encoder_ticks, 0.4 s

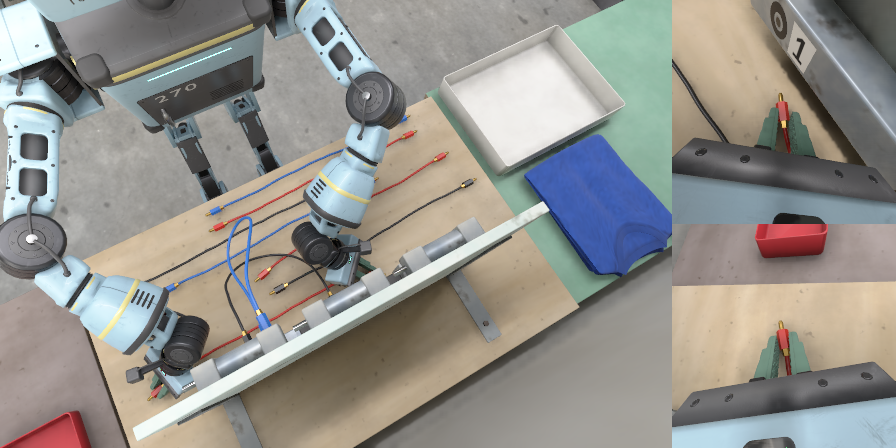R joints 112 25 -124 66 -114 79 -55, 637 -370 868, 19 -64 -74, -96 -28 -1, 15. L joints 114 9 -124 75 -119 79 -55, 628 167 868, 45 50 -74, 74 -68 0, 17. Torso joints 448. Base. Camera 744 -18 1853, -26 17 -95, 47 88 3
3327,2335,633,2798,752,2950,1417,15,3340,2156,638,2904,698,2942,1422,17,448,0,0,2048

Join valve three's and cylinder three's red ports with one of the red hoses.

3326,2334,633,2795,752,2949,1415,0,3334,2158,635,2890,695,2931,1413,16,448,0,0,2048
